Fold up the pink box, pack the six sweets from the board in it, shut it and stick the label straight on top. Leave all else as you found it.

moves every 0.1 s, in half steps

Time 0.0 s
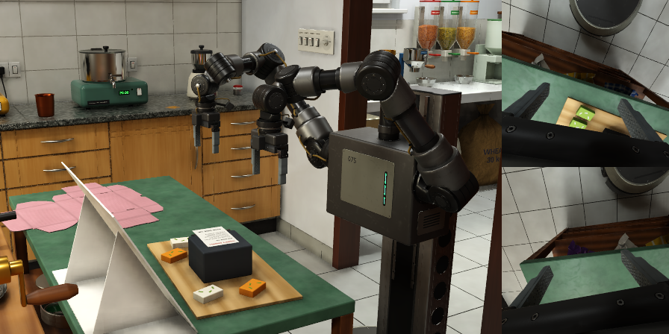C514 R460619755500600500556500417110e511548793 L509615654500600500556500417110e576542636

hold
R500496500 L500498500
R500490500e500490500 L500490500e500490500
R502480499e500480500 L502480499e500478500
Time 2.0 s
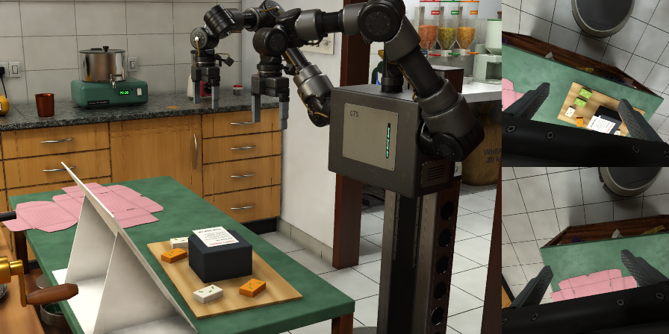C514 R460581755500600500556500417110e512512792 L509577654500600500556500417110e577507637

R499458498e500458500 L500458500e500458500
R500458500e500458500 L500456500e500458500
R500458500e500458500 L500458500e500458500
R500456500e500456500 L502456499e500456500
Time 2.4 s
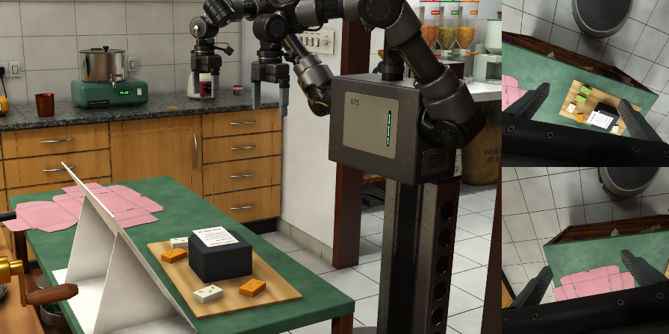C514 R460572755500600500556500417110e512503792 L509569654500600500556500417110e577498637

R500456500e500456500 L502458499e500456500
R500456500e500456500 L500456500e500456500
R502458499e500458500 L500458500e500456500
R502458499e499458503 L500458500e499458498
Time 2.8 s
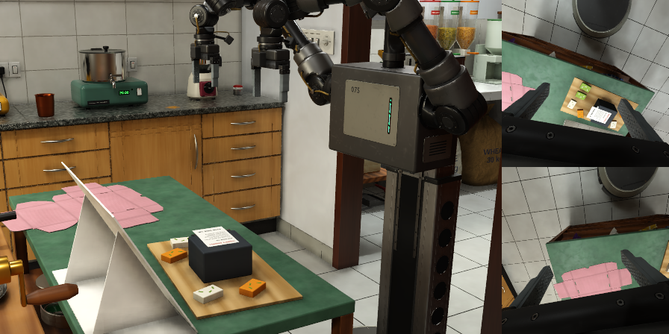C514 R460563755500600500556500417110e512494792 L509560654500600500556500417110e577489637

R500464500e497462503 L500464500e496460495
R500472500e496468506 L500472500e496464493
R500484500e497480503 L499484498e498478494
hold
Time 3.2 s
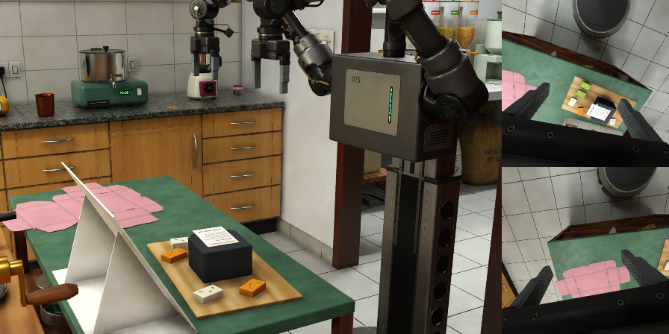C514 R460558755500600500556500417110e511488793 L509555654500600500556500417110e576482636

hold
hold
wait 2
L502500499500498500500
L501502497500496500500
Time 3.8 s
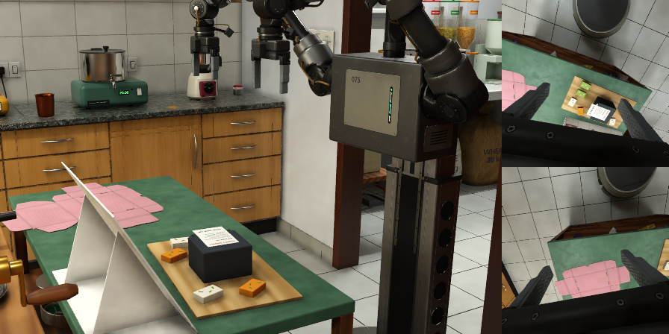C514 R460558755500600500556500417110e511488793 L509555654500600500556500417110e576482635

L500504494500490500500
L501506491498486501500
L501508489498480501500
L502512487498476501500
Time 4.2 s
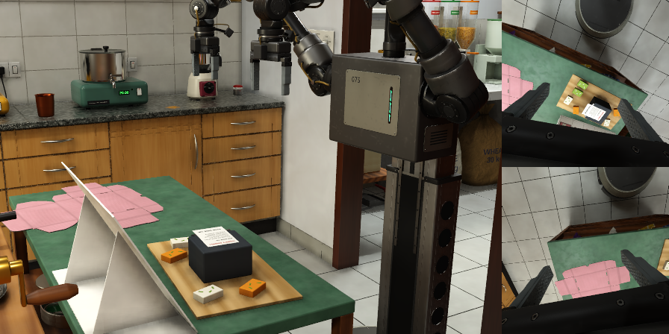C514 R460558755500600500556500417110e511488793 L509556653500600499564499423110e576482634

L503514484499472503500e502498489
L502516482497468503500
L504516480497462503500
L503518478497458503500
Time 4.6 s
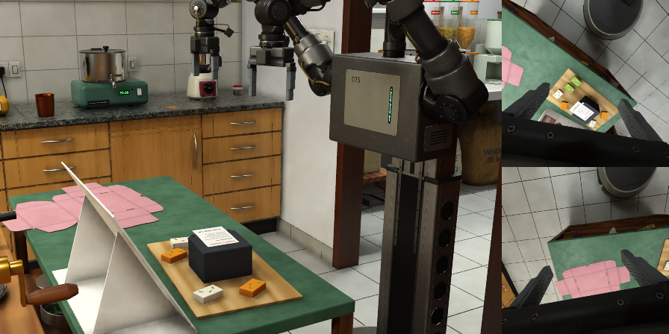C514 R460558755500600500556500417110e511488793 L510560649499600497580499440110e576483631

L504522473497454503500e500504481
L505526473497452503500e500502483
L505526471496448506500e501504478
L507526470496444506500e500506475
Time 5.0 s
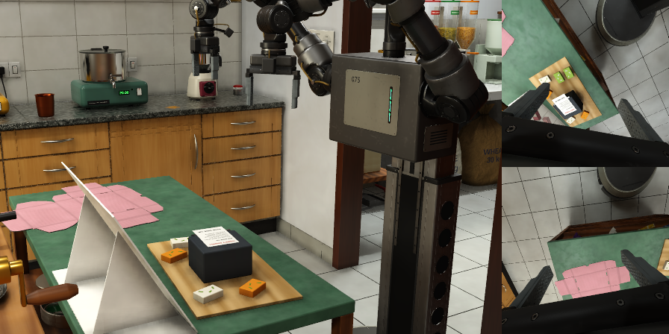C514 R460558755500600500556500417110e511488793 L510564644498600495594500466110e575484627

L508528468496442508500e499508473
L508530468496438508500e500508470
L510532467497436510500e500510470
L512532466497434510500e500510470
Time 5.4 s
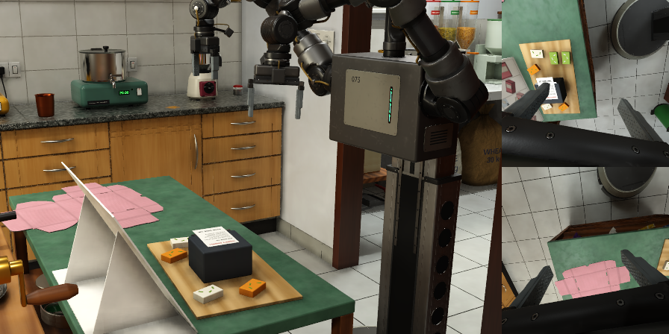C514 R460558755500600500556500417110e511488793 L512571637495599490599506514110e575486621

L513532464498430511500e500512468
L513532464498430513500e500512468
L514534466499428515500e500512468
L515536465499426515500e500514468
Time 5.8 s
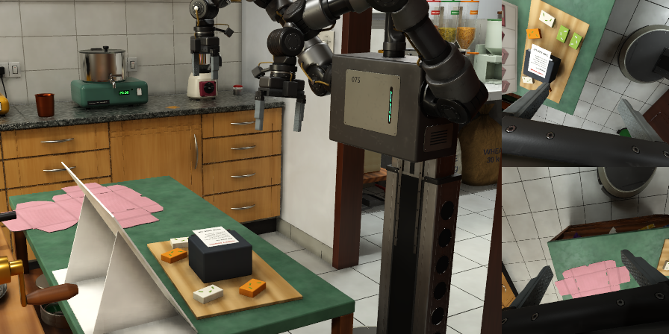C514 R460558755500600500556500417110e511488793 L514577631493599486583514555110e575488614

L515534465500426517500e499516466
L518534466500426517500e501516466
L518534466500426519500e501516466
L519534468503426520500e502518468
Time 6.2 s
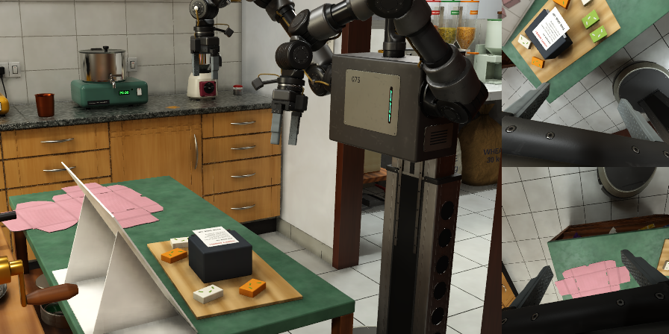C514 R460558755500600500556500417110e511488793 L518585623489598481535522591110e575492607

L519532468503426522500e503518465
L519532470503426522500e503518467
L520532472506426523500e503520467
L521530474507428525500
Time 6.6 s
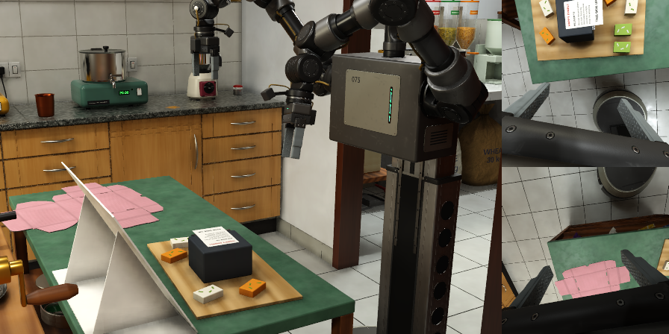C514 R460558755500600500556500417110e511488793 L522592616485596477481520596110e576496600

L521530474507430525500
L521528476508432525500
L520528478511432526500
L521524480511434526500
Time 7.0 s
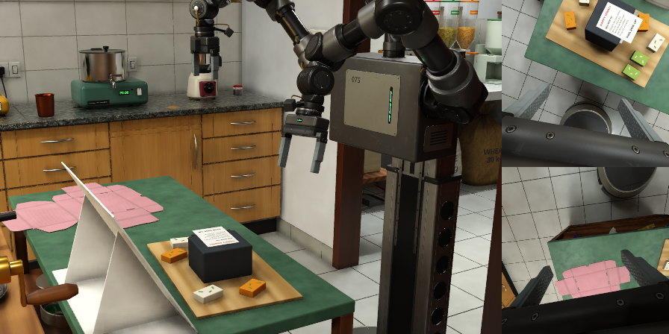C514 R460558755500600500556500417110e511488793 L526598611480594474435507576110e577500593

L519524483511438526500
L518522485513440525500
L518520485513442525500
L519520487514444523500
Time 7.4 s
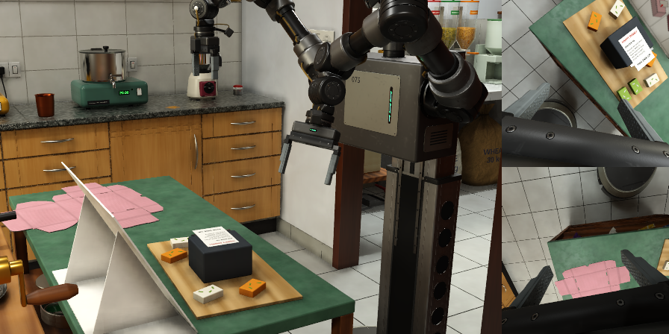C514 R460558755500600500556500417110e511488793 L529602608475593473412489545110e578504588

L519518487514448523500
L518516490514450523500
L516516492516454522500
L514514493515456520500e506522475
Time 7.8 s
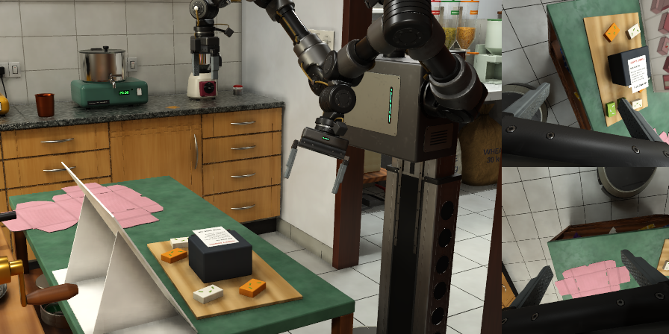C514 R460558755500600500556500417110e511488793 L533606606469591472405469505110e579507584

L514512493515460518500
L513512494515462518500
L513510495514466516500
L512508498513470514500
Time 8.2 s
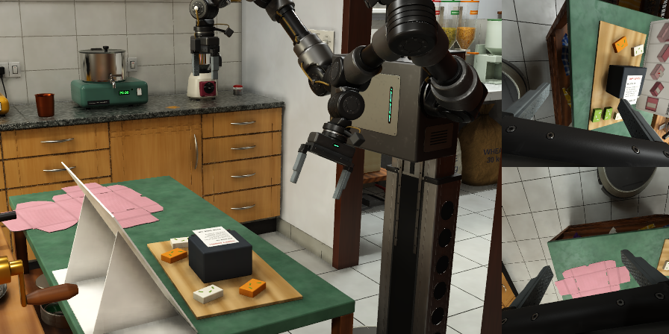C514 R460558755500600500556500417110e511488793 L535609605466590473411459478110e581511580

L510506499511474513500
L508506497510476511500
L508506497510480509500e503512490
L506504498507484508500e502512489
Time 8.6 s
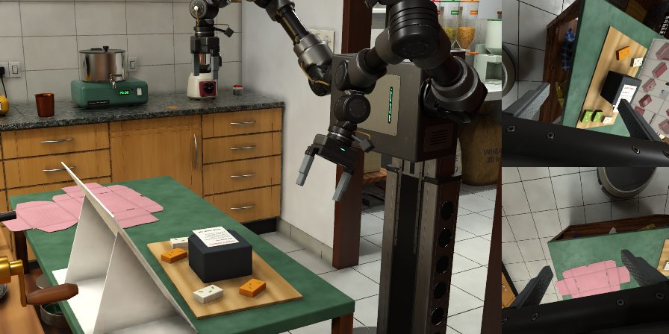C514 R460558755500600500556500417110e511488793 L537610604462589473422454457110e582512578

L506504500506488506500
L504502501504492505500
hold
L500500500500498500500
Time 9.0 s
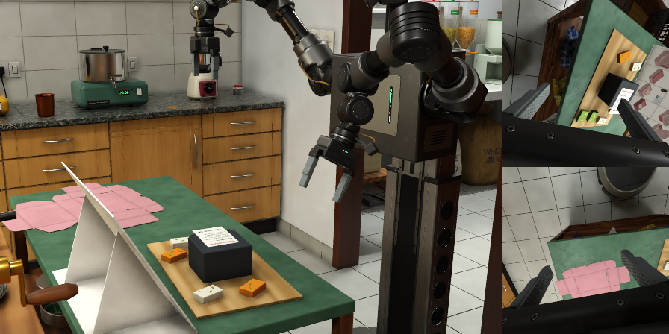C514 R460558755500600500556500417110e511488793 L538611604461588474427453451110e582513577

hold
hold
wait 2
R501500502
R499502509498502501500
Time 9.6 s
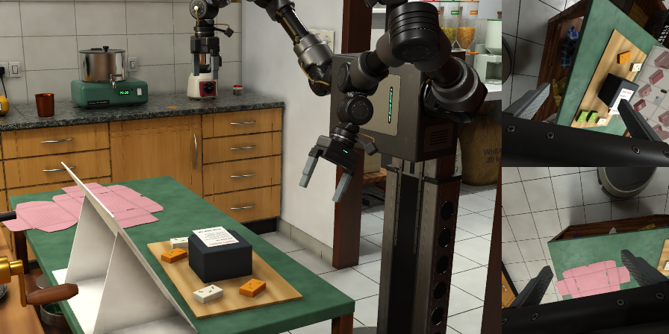C514 R460558755500600500556500417110e511488793 L538611604461588474427453451110e582513577

R498504518497504503500
R496506527495504504500
R497510535493506504500
R497514539491506505500e516522545
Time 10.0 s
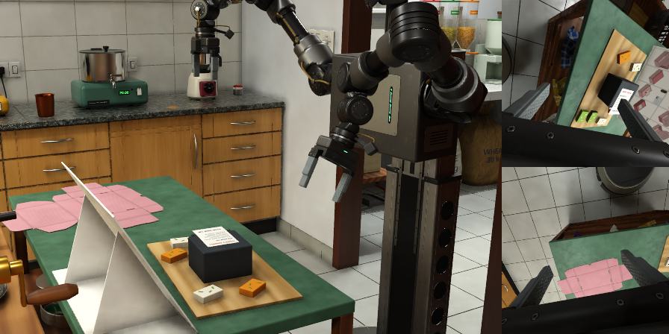C514 R459559760498600496553498415110e513491799 L538611604461588474427453451110e582513577

R495520542491506505500e518528551
R496526544489508504500e515536556
R497534546487508505500e515546562
R496540544485508505500
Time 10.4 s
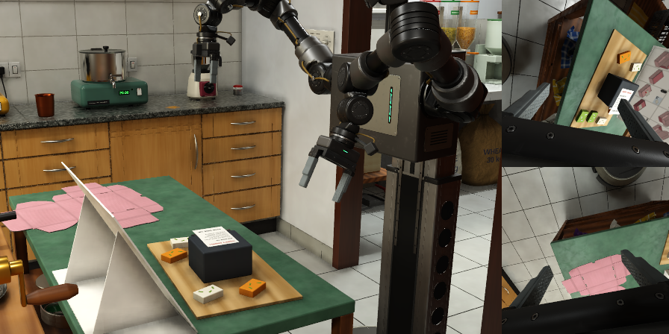C514 R459565769494599488549493413110e516498810 L538611604461588474427453451110e582513577

R496548537485506505500
R496556527483504506500
R494564515482502504500e503582558
R494574500480500503500e497590552
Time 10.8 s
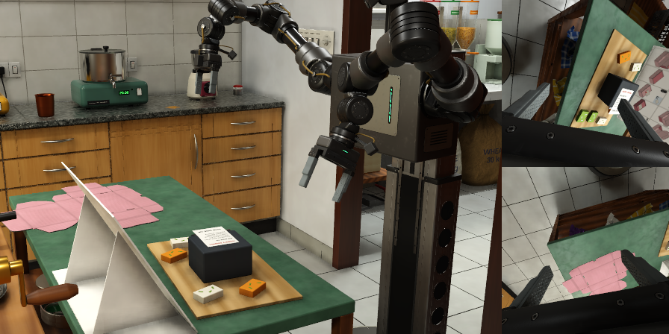C514 R458576775490597476547484413110e518514824 L538611604461588474427453451110e582513577

R493586481479496501500e485602543
R495598455477492500500e472620535
R496604427473488496500e457626517
R499600399473482495500e444626496
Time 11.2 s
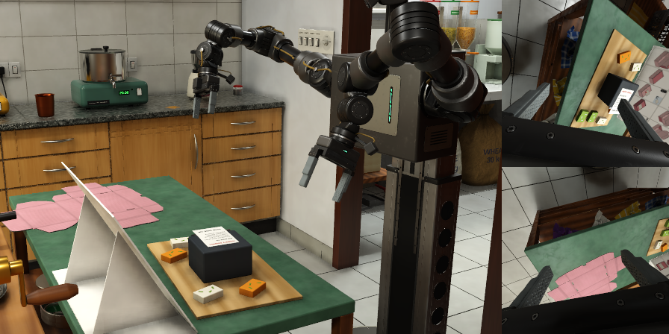C514 R457593769491592462550472418110e512537831 L538610604461588474427453451110e582513577

R504594372475476496500e430622475
R512582350476472498500e426616456 L501500497
R520564337478470499500e420598439
R530548324480466503500e414584417
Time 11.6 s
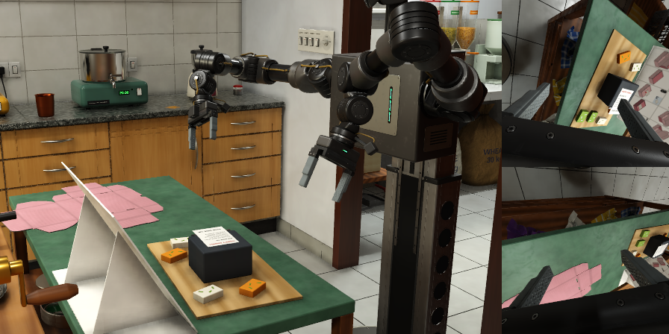C514 R458611742502584446562456435110e497561822 L538610604461588473427453451110e582513577

R539530313484460508500e409564396
R552518313487456511500e410544381
R560504323490458514500e419520376
R570494330491456518500e424500365
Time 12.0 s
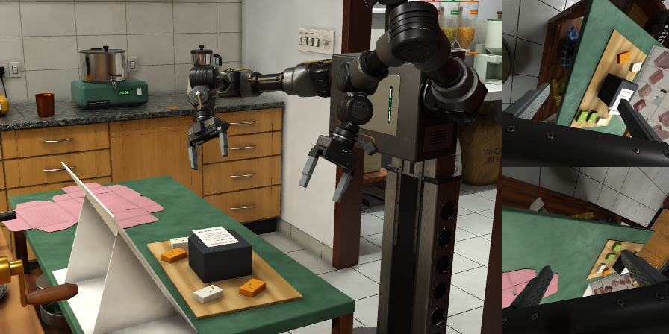C514 R468617700515578440582456463110e479571799 L538611604461588473427453451110e582513577

R576486347495456523500e437482365
R580482363498456526500e445460358
R579482380502458529500e459446362
R575486398504460530500e471434366
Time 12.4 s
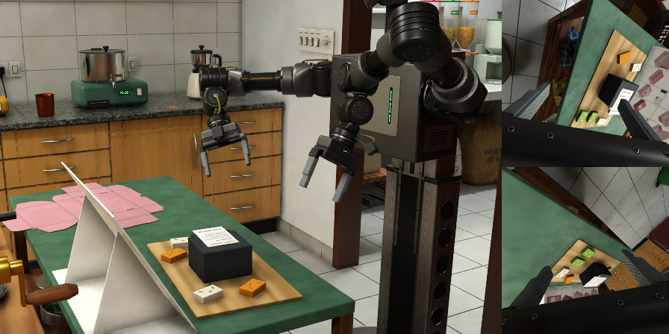C514 R483614671519581444596472492110e467564770 L538611604461588473427453451110e582513577

R570486415505462532500e486422374
R563490430505466534500e498416382
R553492444506468536500e508418389
R542494456508470535500e518416399
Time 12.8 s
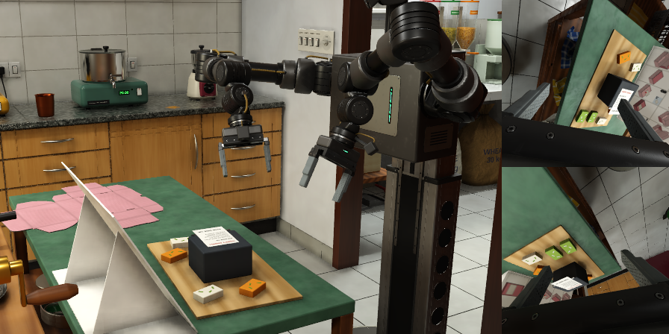C514 R496612655512587452599495516110e466547745 L538610604461588473427453451110e582513577

R533498466508474535500e526418409
R521498476507478533500e534420421
R513496483507480533500e537424430
R506496487509482531500e538430438
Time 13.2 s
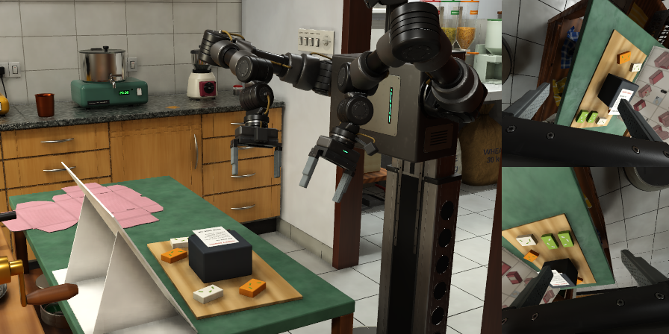C514 R501612649498591458593518533110e472531728 L538611604461588474427453451110e582513577

R501496491507486527500e539440446
R498496494507488525500e536448456
R495496498505490521500e533458466
R493496498504492518500
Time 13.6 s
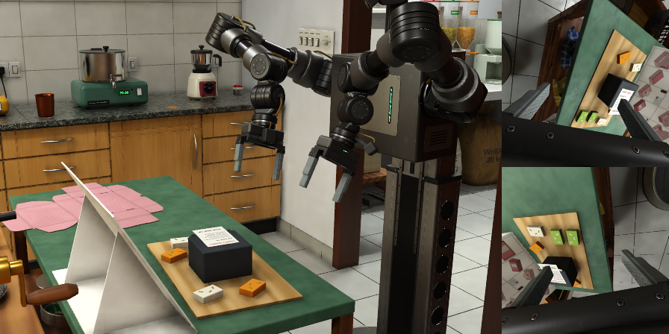C514 R501611648486591462586531542110e479520719 L538611604461588474427453451110e582513577

R496496499504494511500e521474480
R496496499503496508500
hold
R500500500501500502500
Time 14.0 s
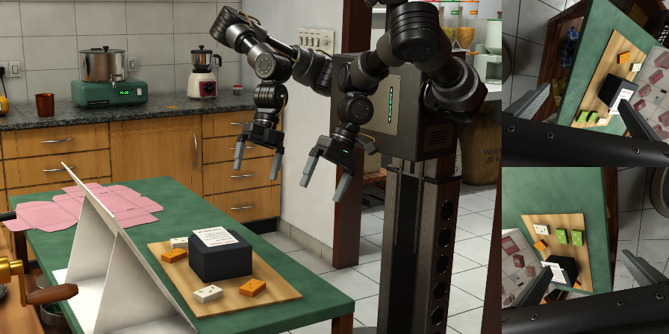C514 R500611648480591463581536546110e482517716 L538610604461588474427453451110e582513577

hold
hold
hold
B500500497
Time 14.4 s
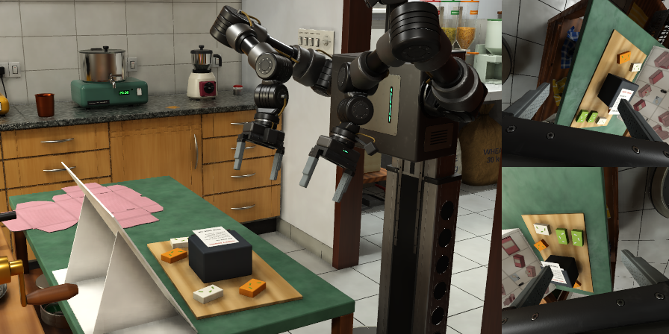C514 R500611647480591463581536546110e482516715 L538611604461588474427453451110e582513577

B500500491
B500500483
B500500477
R497500503 L499500503 B500500470
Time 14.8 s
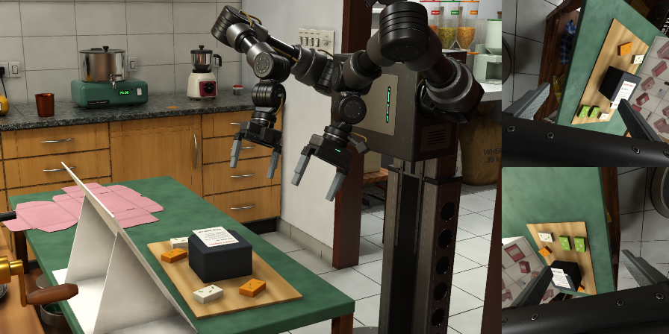C514 R497611653478591465583536541110e483516721 L533611608460588476424453455110e576513578

L499500503 B500500463
B500500456
B500500451
R501500502 B500500445
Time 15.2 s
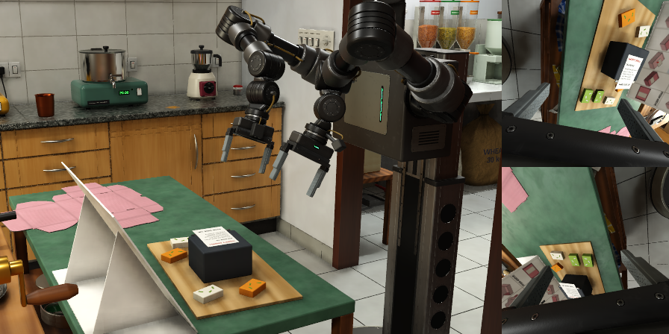C514 R491611669473591468588536530110e485517737 L520611619457588481419453465110e560513584

L499498503 B500500440
B500500435
B500500430
B500500426
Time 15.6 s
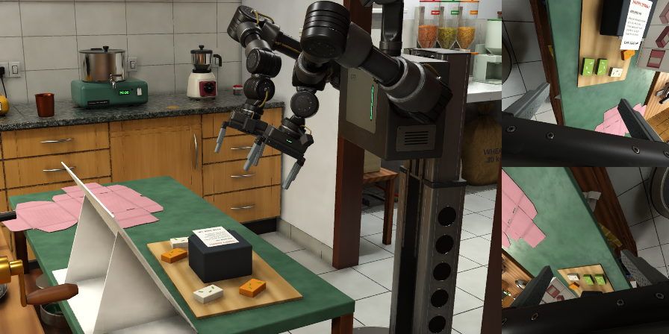C514 R486611694468591474592536512110e493517760 L504611639454588490414453482110e537513596

B500500423
R501498502 B500500421
L500500500 B500500419
B500500416
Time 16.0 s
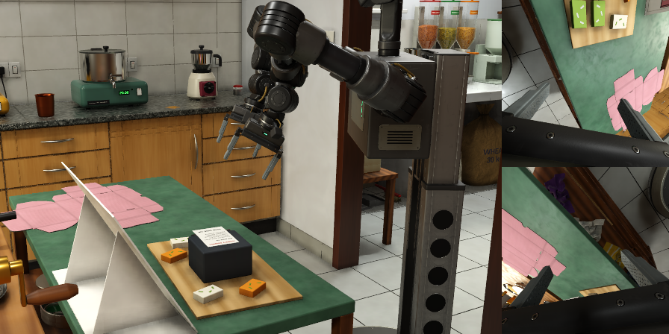C514 R486611724462591482593536489110e509516787 L491611666453588501412453503110e513513616

R501500502 L501500502 B500500415
R501500502500502500500 B500500414
B500500414
B500500415
